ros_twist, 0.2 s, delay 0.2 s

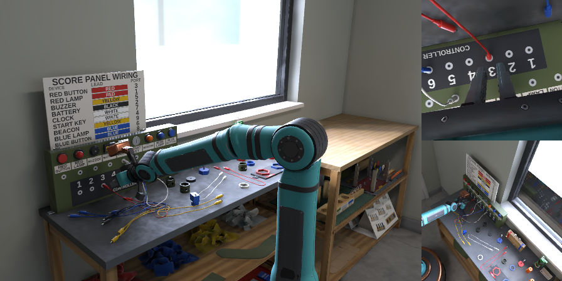R 744 220 949, 84 23 -50, -26 96 0, 18. Camera -524 739 1508, 76 -58 -28, -61 -80 1

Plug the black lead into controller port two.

twist: {linear: {x: -0.107, y: -0.009, z: 0.046}, angular: {x: -0.15, y: 0.38, z: 0.45}}
gripper: {position: 0.018}
